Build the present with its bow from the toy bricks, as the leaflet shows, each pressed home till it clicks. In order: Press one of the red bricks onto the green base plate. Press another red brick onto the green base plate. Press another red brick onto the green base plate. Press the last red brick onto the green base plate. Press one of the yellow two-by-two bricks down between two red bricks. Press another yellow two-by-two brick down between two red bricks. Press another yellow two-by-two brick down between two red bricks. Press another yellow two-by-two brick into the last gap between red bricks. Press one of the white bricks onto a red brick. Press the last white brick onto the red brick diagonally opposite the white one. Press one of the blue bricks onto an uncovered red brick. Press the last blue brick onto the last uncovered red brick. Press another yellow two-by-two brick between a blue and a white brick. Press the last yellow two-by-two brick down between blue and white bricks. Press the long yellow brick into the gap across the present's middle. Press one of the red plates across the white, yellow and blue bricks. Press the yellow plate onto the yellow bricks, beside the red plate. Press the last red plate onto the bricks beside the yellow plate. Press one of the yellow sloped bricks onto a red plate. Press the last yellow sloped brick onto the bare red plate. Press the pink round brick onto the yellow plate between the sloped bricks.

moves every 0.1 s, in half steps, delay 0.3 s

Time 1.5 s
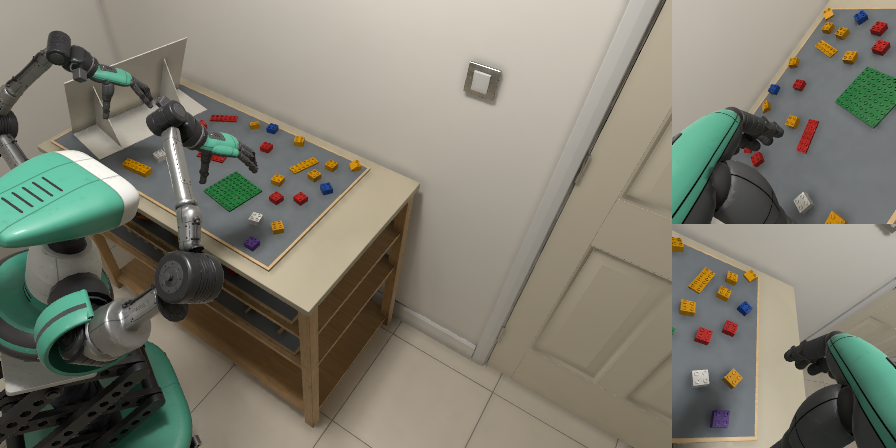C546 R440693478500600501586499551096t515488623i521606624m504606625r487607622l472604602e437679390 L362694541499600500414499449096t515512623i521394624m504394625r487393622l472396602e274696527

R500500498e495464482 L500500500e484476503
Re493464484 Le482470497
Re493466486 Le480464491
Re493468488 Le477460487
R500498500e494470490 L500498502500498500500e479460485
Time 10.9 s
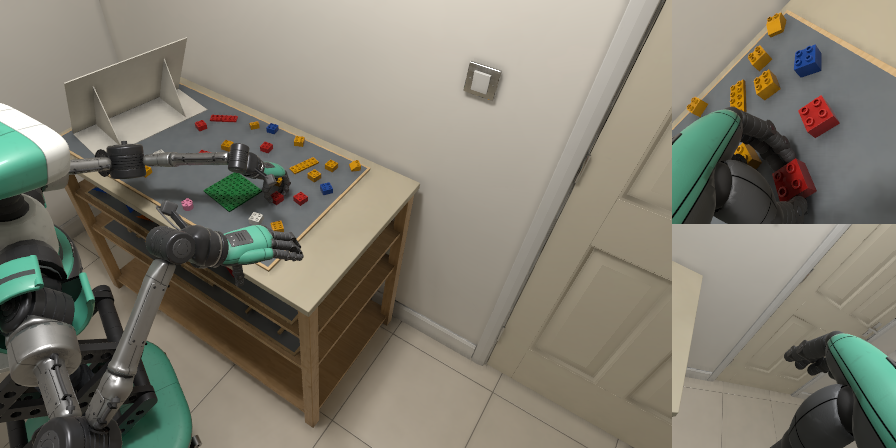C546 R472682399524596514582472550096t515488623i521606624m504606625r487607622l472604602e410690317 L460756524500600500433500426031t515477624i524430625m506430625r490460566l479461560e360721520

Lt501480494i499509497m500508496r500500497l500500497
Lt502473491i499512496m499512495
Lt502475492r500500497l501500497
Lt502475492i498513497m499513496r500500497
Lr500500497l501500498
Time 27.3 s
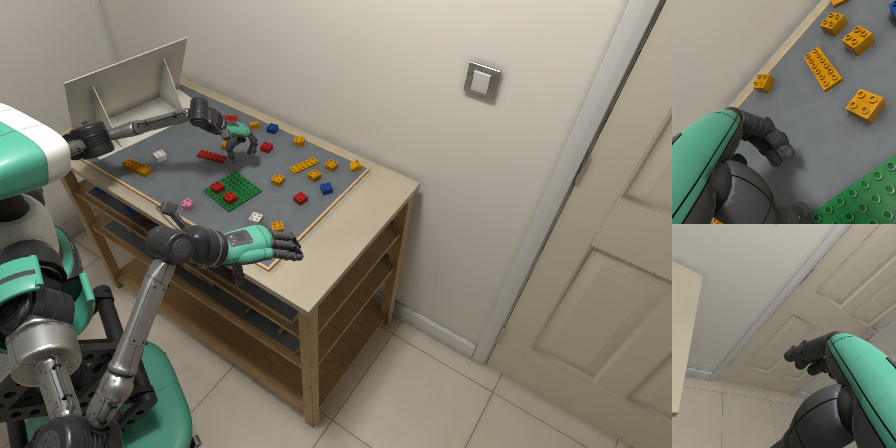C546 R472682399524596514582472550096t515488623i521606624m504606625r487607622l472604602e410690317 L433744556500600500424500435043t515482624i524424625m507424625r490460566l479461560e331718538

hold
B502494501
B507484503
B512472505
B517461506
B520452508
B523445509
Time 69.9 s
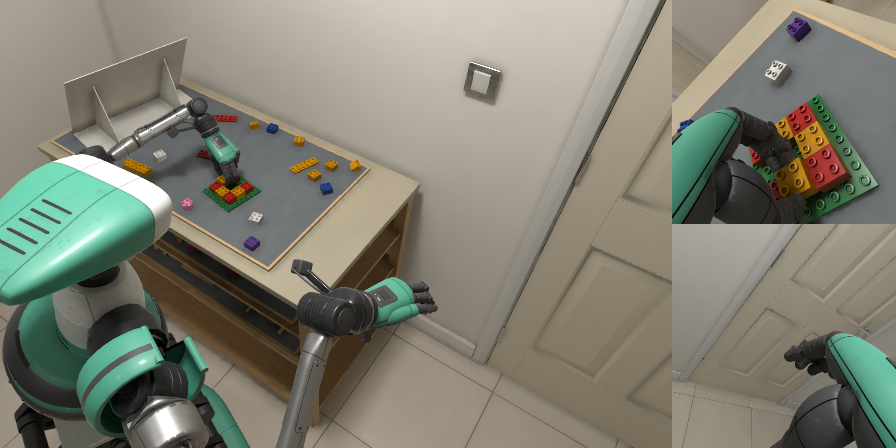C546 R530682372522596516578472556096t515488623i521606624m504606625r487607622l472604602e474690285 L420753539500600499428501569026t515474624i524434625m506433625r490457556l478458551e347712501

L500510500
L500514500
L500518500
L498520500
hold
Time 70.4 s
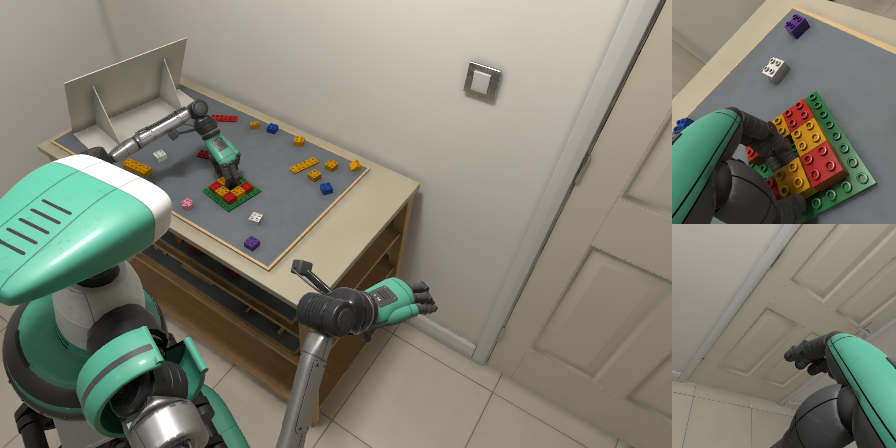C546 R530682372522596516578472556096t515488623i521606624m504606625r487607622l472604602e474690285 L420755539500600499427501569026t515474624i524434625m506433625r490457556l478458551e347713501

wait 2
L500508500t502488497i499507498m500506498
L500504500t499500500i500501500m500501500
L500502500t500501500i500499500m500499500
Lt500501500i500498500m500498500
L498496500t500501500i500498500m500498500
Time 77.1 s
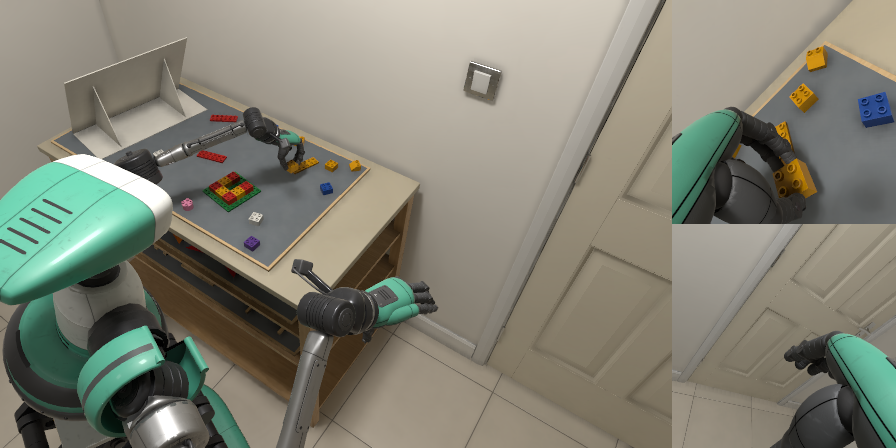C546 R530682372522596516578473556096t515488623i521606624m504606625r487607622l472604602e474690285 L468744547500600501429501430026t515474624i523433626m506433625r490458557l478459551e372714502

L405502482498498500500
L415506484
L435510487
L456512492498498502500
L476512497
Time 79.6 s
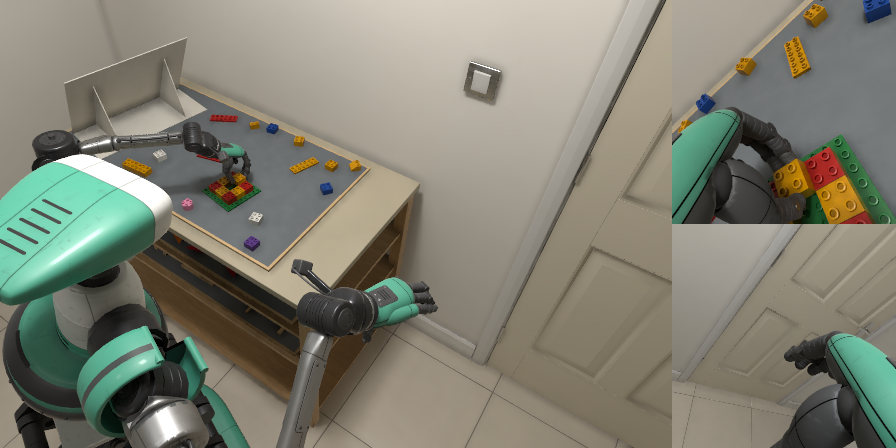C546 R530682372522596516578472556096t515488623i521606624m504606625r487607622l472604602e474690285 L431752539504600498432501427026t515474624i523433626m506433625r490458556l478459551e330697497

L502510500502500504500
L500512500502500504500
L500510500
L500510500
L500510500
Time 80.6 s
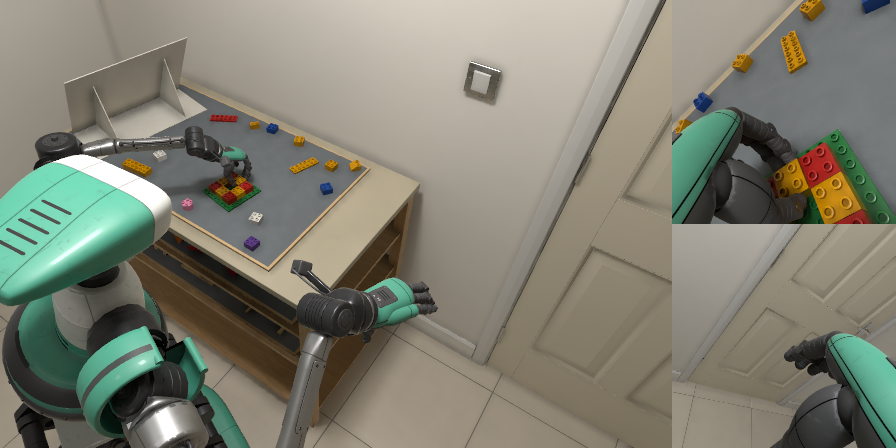C546 R530682371522596516578472556096t515488623i521606624m504606625r487607622l472604602e474690285 L431754539502600500431501427026t516474624i523433626m506433625r490457556l478458551e331699497

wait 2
L498510500t502480494i499511497m500509497
L498504500t501493498i500504499m500503499
Lt500501500i500499500m500499500
L498502500t500501500
L498496500t500501500i500498500m500498500
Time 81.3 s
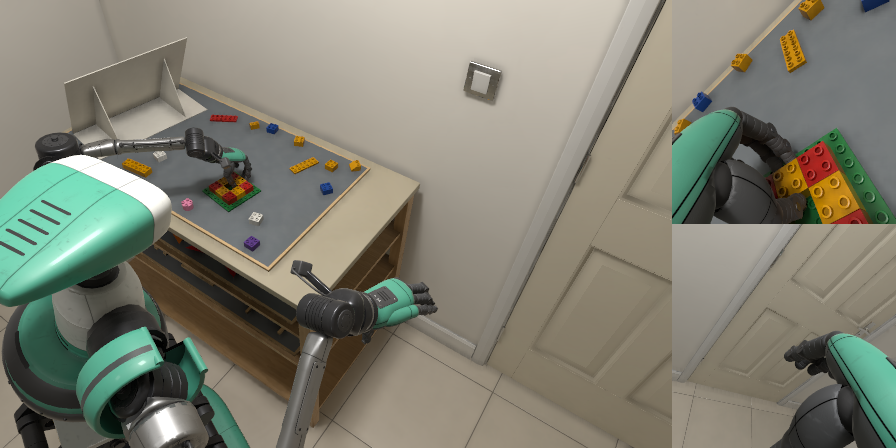C546 R530682371522596516578472556096t515488623i521606624m504606625r487607622l472604602e474690285 L431755539502600500431502427026t516474624i523433626m506433625r490457556l478458551e331699497

L498486500t500502500i500498500m500498500
L498470500t500505500i500494500m500495500r500501501l500501501
L496458502t500504500i500495500r500501502l501502503
L484454509r500501505l501502505
L467458515t500502500m500498500r500501504
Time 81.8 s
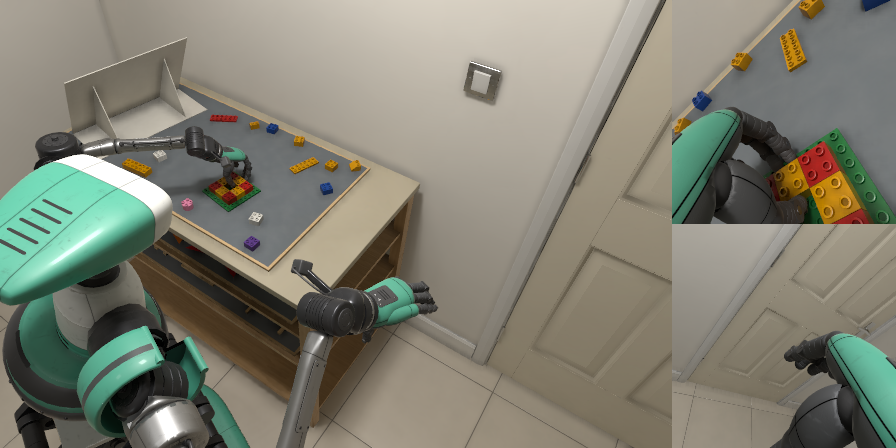C546 R530682372522596516578472556096t515488623i521606624m504606625r487607622l472604602e474690285 L431754539502600499432501427032t516477624i524430626m506430625r490457556l478459551e331698497

L445468526500502500500i500499499m500498500r500501506
L425480535500504500500r500501505l500500502e459440472
L412488544500504500500i500499500r500501504e458438466
L404492548500504500500l500500502
L402496548500504502500l500500502
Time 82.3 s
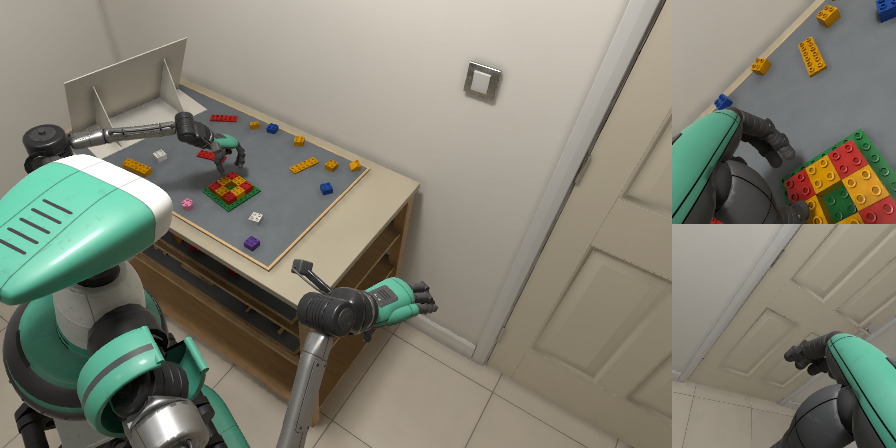C546 R530682372522596516578472556096t515488623i521606624m504606625r487607622l472604602e474690285 L424744542502600500431501428041t515481624i524425626m506425625r490459562l479461556e326691495

L402494548
L402494548500504500500
L402496548500504500500
L402496546500504502500
L402496546500504502500
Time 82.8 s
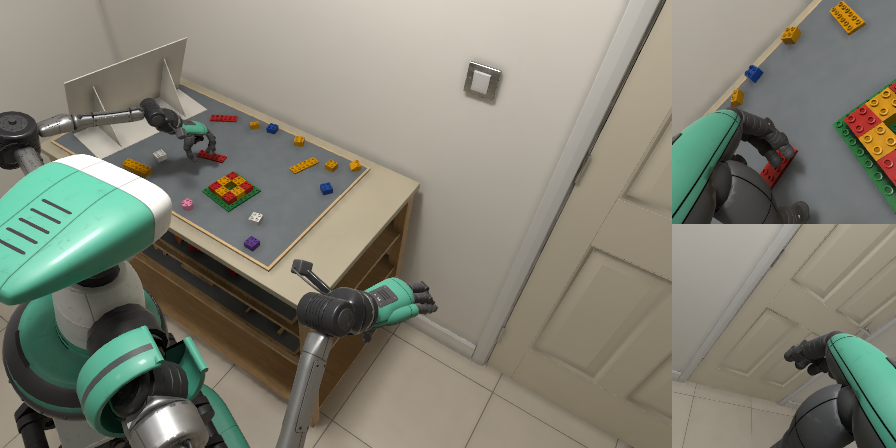C546 R530682372522596516578472556096t515488623i521606624m504606625r487607622l472604602e474690285 L397742556501600499428500430042t515482624i524424626m506424625r490460566l478461559e316676484

L406498544500504502500
L414502542502504502500
L429504533
L447508524500502502500
L469508515
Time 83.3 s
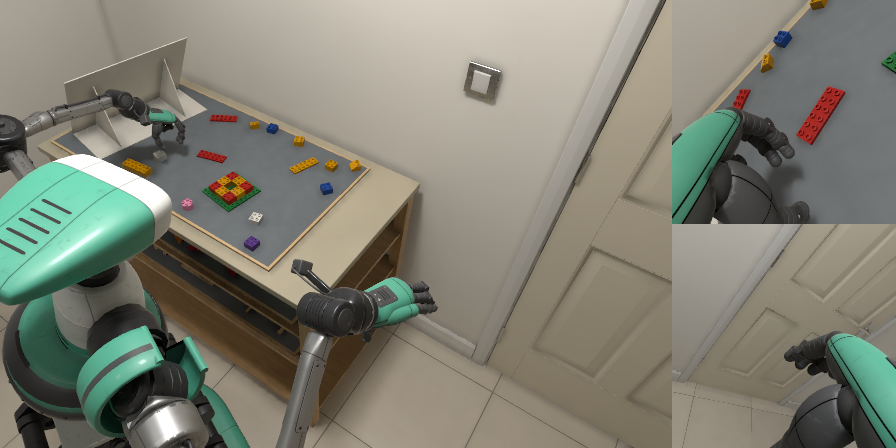C546 R530682372522596516578472556096t515488623i521606624m504606625r487607622l472604602e474690285 L372742568501600499426500433042t515482624i524424626m506424625r490460566l478461559e312677481

L486508507
L496504502
hold
hold
hold
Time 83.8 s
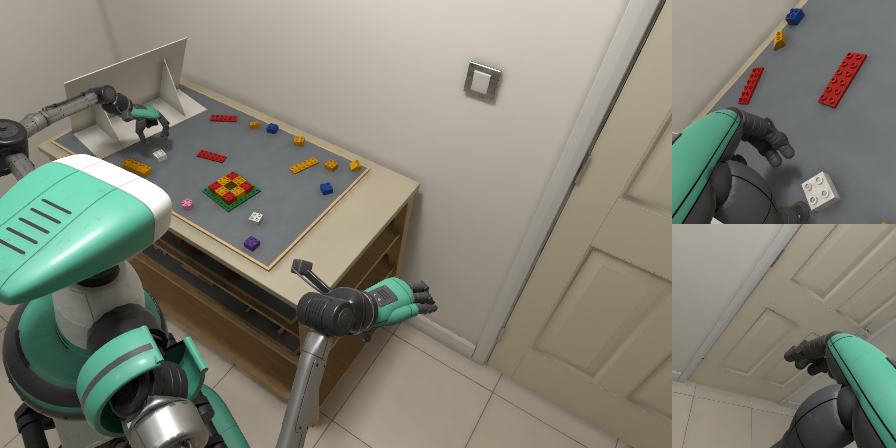C546 R530682372522596516578472556096t515488623i521606624m504606625r487607622l472604602e474690285 L362743573500600500425500434042t515482624i524424626m506424625r490460566l478461559e312679482

L500510498
L500522496
L502534496
L504542496
L504544498
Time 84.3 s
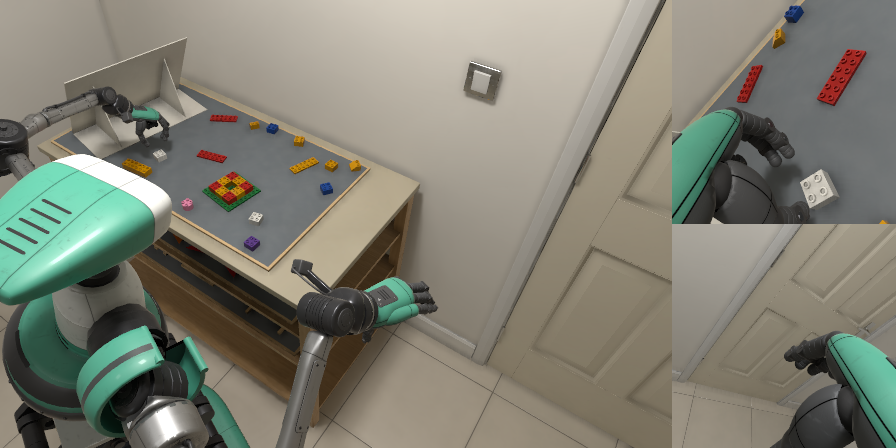C546 R530682372522596516578472556096t515488623i521606624m504606625r487607622l472604602e474690285 L362745573500600500425500434042t515482624i524424626m506424625r490460566l478461559e312680482

L500538498t500498500i500503500m500503500
L498526500t500495500i500506500m500505500
L500516500
L500508500t499496500i500506500m500505500
L500502500t499497500i500506500m500505500
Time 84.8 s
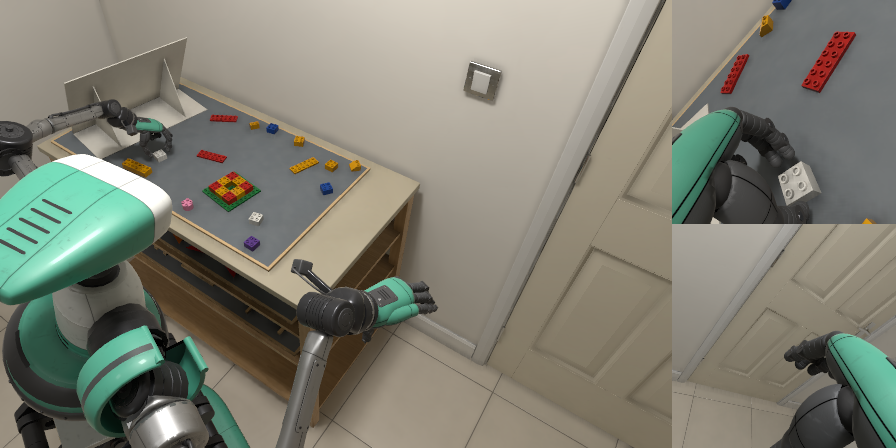C546 R530682372522596516578472556096t515488623i521606624m504606625r487607622l472604602e474690285 L362756572500600500425500434038t516480624i524427626m506427625r490460566l478461559e313682484

Lt500497500i500506500m500505500
Lt500501500i500501500m500505500
Lt501491498i499505498m500503498
Lt502480495i499509497m500506497r500500497l501500498
Lt503472491i498512496m500509495
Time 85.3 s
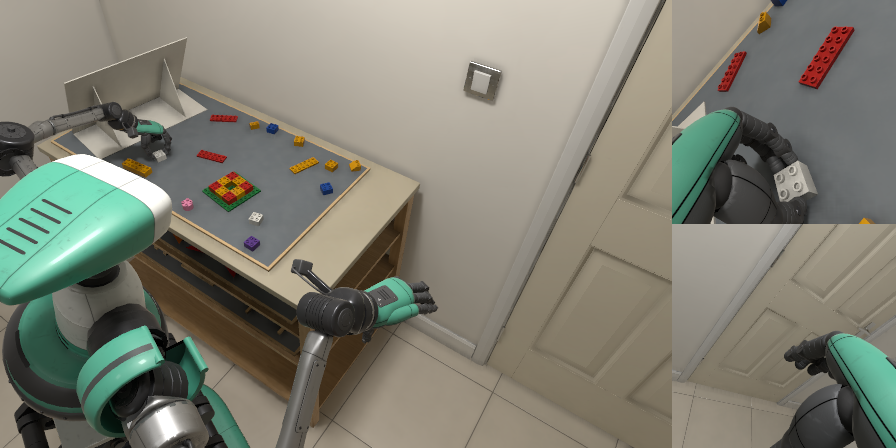C546 R530682372522596516578472556096t515488623i521606624m504606625r487607622l472604602e474690285 L362757572500600500425500434029t515477625i524434626m506433626r490460566l478461559e313682484

Lt502474492m500510496r500500497l501499497
Li498513496m499511496r500500497
L500492500l500500498
L500482500r500500497l500500498
L500468498
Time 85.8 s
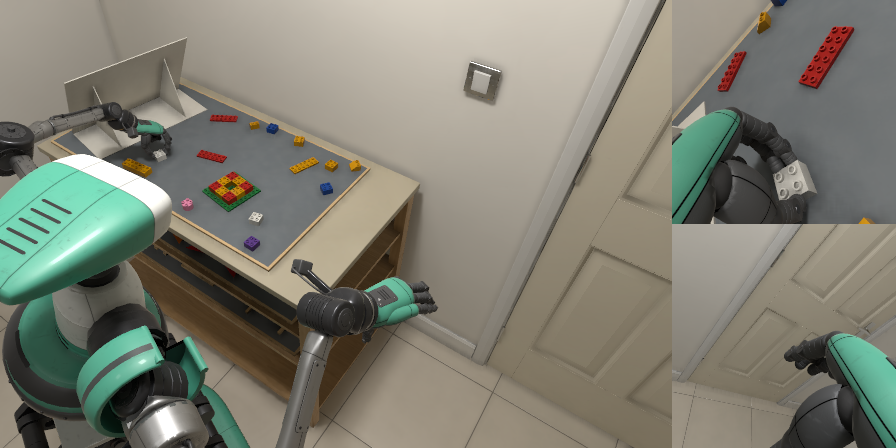C546 R530682372522596516578472556096t515488623i521606624m504606625r487607622l472604602e474690285 L362757572500600500425500434026t515475624i523434625m506433624r491460562l479460556e313682484

L502458496t503475492r500499497l500499498
L514452489
L527454479
L547464466500498500500r499499499l500499498
L564478453500494500500
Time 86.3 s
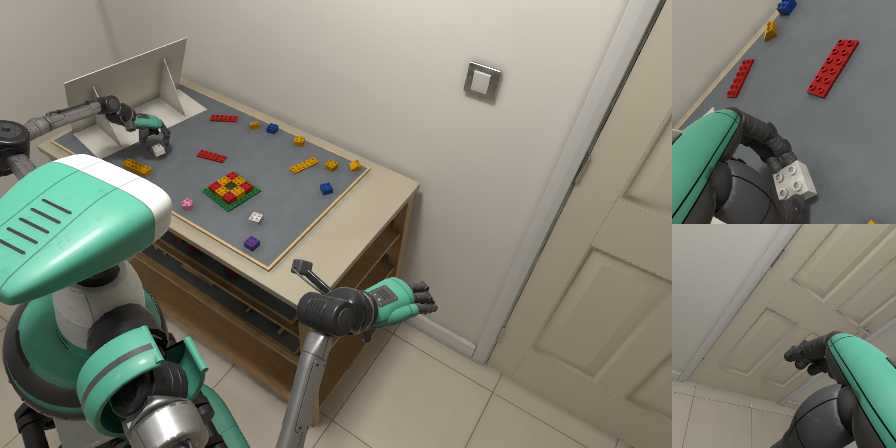C546 R530682372522596516578472556096t515488623i521606624m504606625r487607622l472604602e474690285 L363748571500600500425500434026t515475624i523434625m506433625r491459558l479459553e312680482

L580490442500494500500
L589498436500494498500r500499499
L591500432500494498500
L591500432498494498500
L593498432498494500500
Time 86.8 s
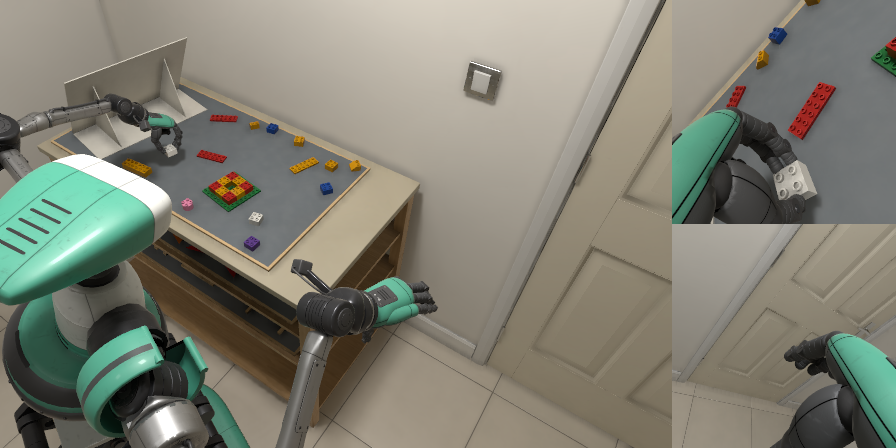C546 R530682372522596516578472556096t515488623i521606624m504606625r487607622l472604602e474690285 L378743560499600500427500431026t515475624i523434625m506433625r490459557l478458551e312673479

L593500432498494500500
L587504436500494498500
L577506441500494498500
L562510453
L545512468
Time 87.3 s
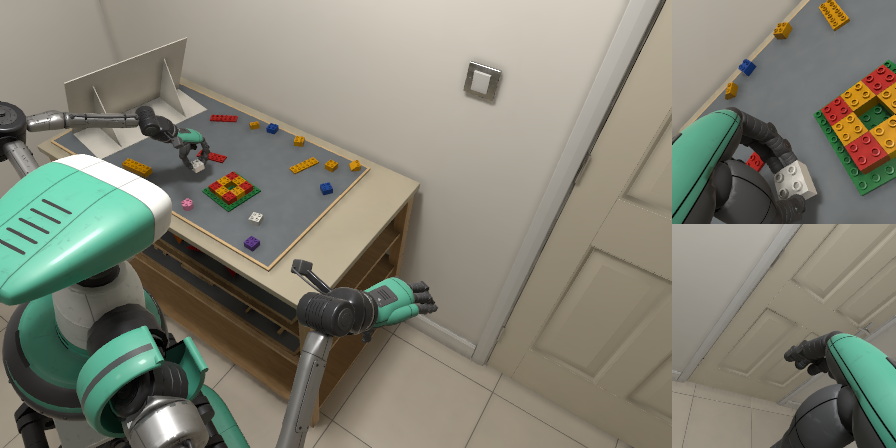C546 R530682372522596516578472556096t515488623i521606624m504606625r487607622l472604602e474690285 L402743542499600500431499427026t515475624i523434625m506433625r490458556l478458551e316668481

L525514481498498498500
L510512492
hold
L500502500
hold
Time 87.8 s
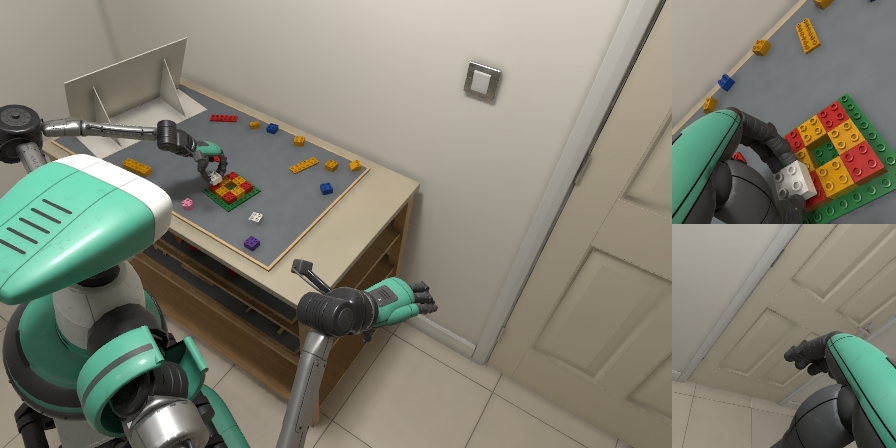C546 R530682372522596516578472556096t515488623i521606624m504606625r487607622l472604602e474690285 L415746533500600500433500425026t515475624i523434625m506433625r490458556l478458551e320674488

hold
L498502500
L498506500
L498508500498498500500
L498508500
L498508500
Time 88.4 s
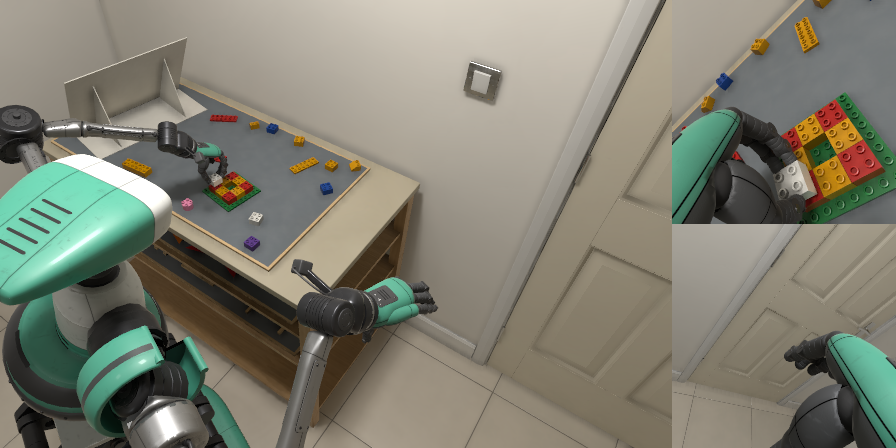C546 R530682372522596516578472556096t515488623i521606624m504606625r487607622l472604602e474690285 L415747533501600499433500425026t515475624i523434625m506433625r490458556l478458551e321674488

L500508500
L500508500
L500508500
L498510500
L498514500
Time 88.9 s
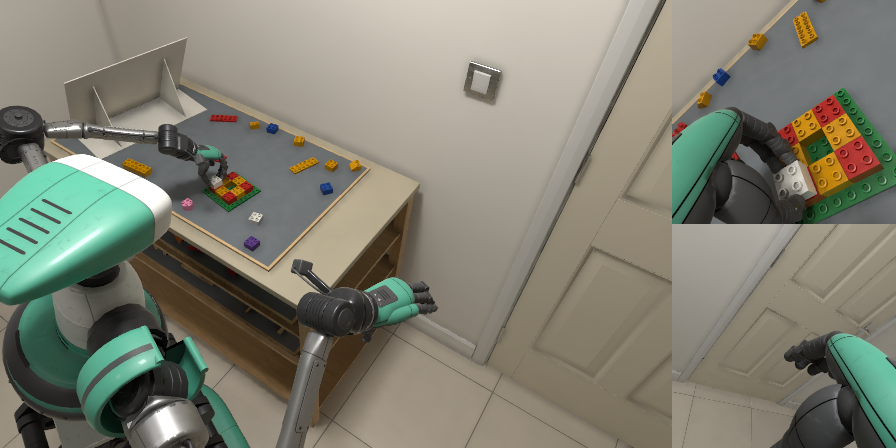C546 R530682372522596516578472556096t515488623i521606624m504606625r487607622l472604602e474690285 L415749533501600498434499425026t515475624i523434625m506433625r490458556l478458551e321675488

L498518500
L498520500
L498516500
hold
hold
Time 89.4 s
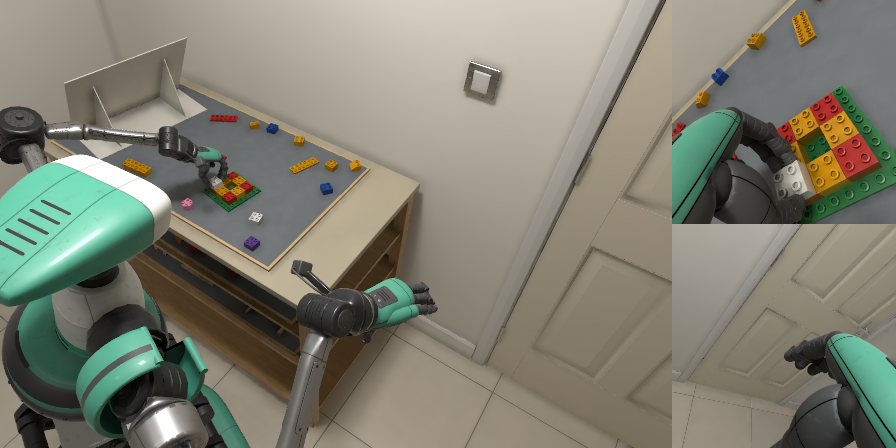C546 R530682371522596516578472556096t515488623i521606624m504606625r487607622l472604602e474690285 L415751533501600499434500425026t514475624i523434625m506434624r490458556l478458551e321675489

L498508500t502481495i499510498m500508498r500499500
L498504500t501493498i500503499m500503499
L500502500t500501500i500499500m500500499r500501500
Lt500501500m500499500r500501500
L498494500t500501500i500498500m500498500
L498484500t500502500i500498500m500498500
L502468498t500504500i500495500m500496500r500500501l500501501
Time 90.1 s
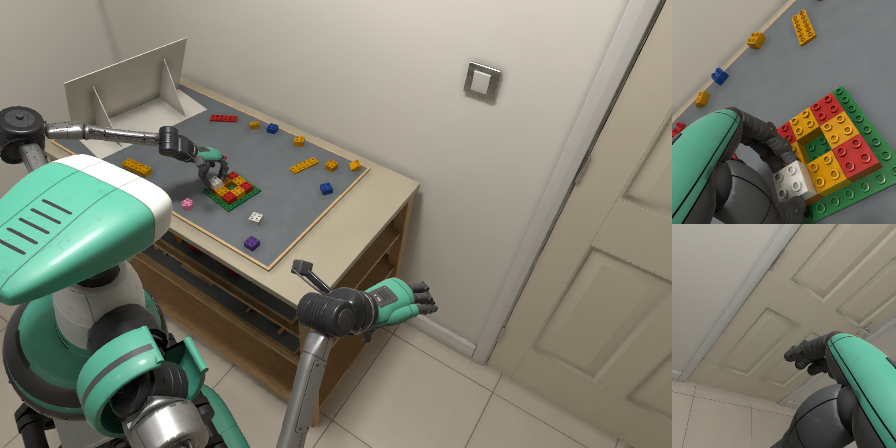C546 R530682372522596516578472556096t515488623i521606624m504606625r487607622l472604602e474690285 L415751533501600499434499425029t514477624i524433625m506432624r490458556l478458551e321675488

L506458494t500503500i500495500r500502503
L517458485500496500500m500497501r500501506l500502505
L531464471500490500500t501502501i500497500m500497501l500501504
L550480454500484500500i500497500m500497500r500500503
L565494441500480502500t501501500i500498500r500500502l501501503
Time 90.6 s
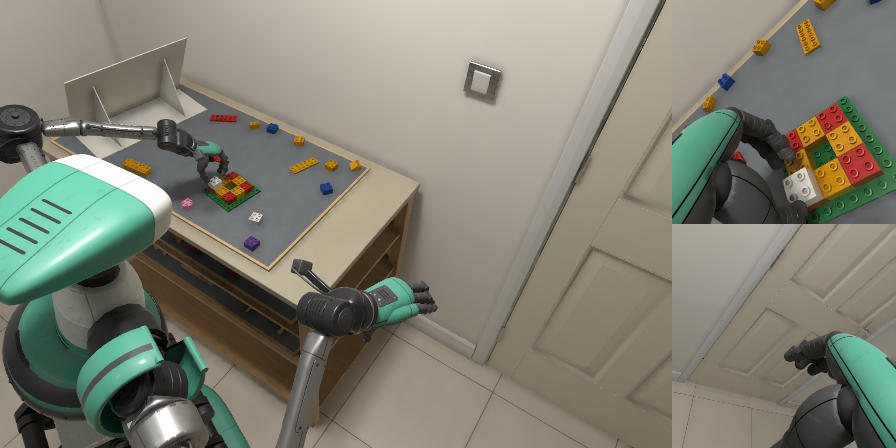C546 R530682372523596516578472556096t515488623i521606624m504606625r487607622l472604602e474690285 L416743531501600499435499424038t514480624i524427625m506427625r490460560l478460553e320674488

L575506433500478502500r500500502e568658555
L577510431500476500500r500500502l501501502e596674544
L579510428500476500500r500500502l500500502e619646529
L577510429500476502500e629608514
L565510439502482502500
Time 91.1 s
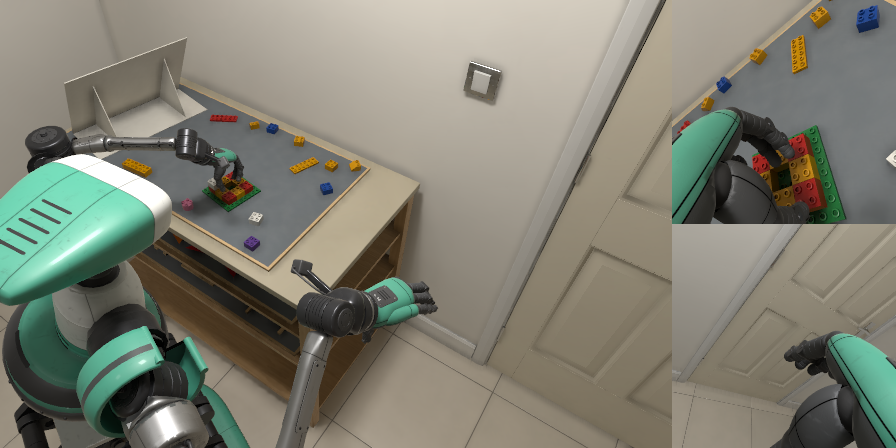C546 R530682372522596516578472556096t515488623i521606624m504606625r487607622l472604602e474690285 L433741517501600499450500414042t515482624i524424625m506425625r490460564l479462558e334703498

L550514452502486502500
L529514471500492502500
L513512485500496502500
hold
hold
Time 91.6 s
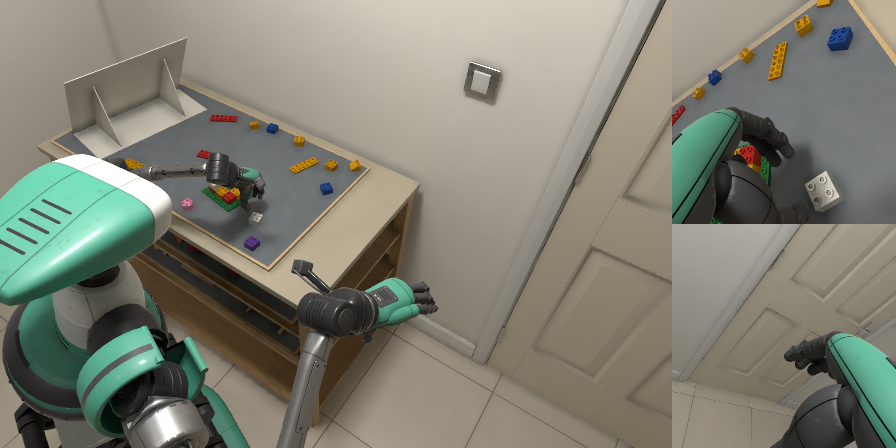C546 R530682372522596516578472556096t515488623i521606624m504606625r487607622l472604602e474689285 L448743503500600500464500407042t515482624i524424625m506425625r490460566l479461559e359721500

L500500500
hold
L500500500
hold
L498506500
L498520500
L498534500
L500544500
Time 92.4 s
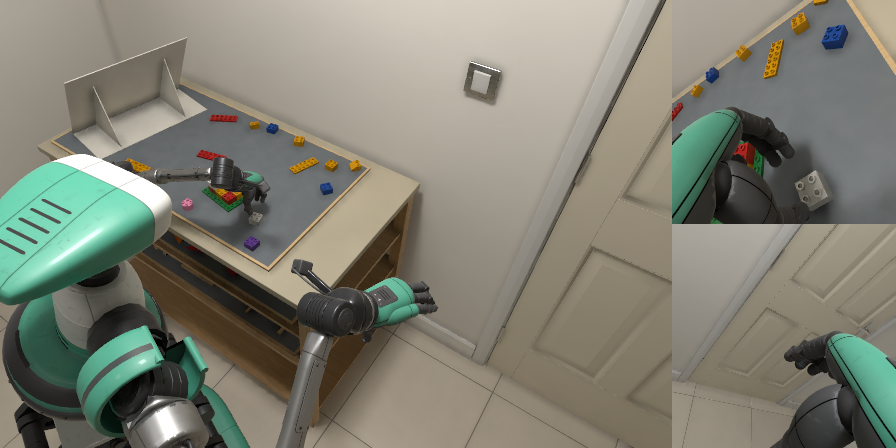C546 R530682372522596516578472556096t515488623i521606624m504606625r487607622l472604602e474689285 L448744502500600500465500406042t515482624i524424625m506425625r490460566l479461559e360722499

L500546500t500496500i500505500m500504500
L500536500
L498520500t500496500i500505500m500504500
Lt500496500i500505500m500504500
L500502498i500505500m500504500
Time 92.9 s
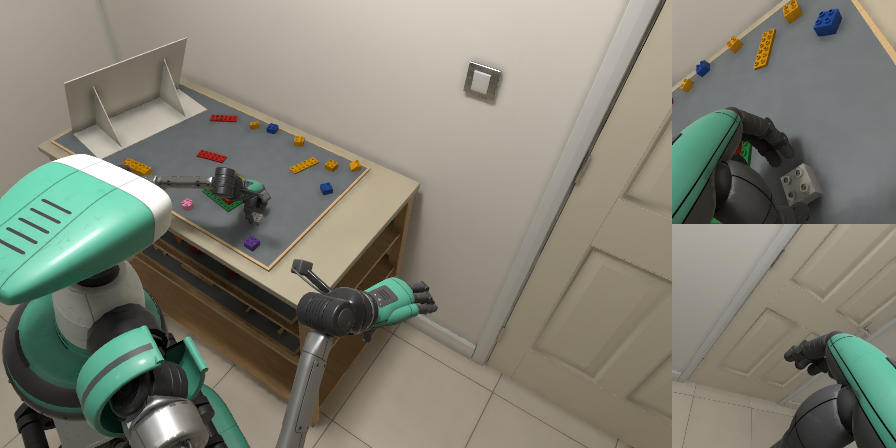C546 R530682372522596516578472556096t515488623i521606624m504606625r487607622l472604602e474689285 L448753502500600500465500406041t515481624i524426625m506426625r490460566l479461559e358724498

L500500500t500496500i500505500m500504500
L500500500500498500500t500501500i500501500m500504500
Lt500497499i500503499m500501500
Lt501486497i499507498m500504498r500500498l500499498
Lt502476494i498511497m500508497r500500497l501500497
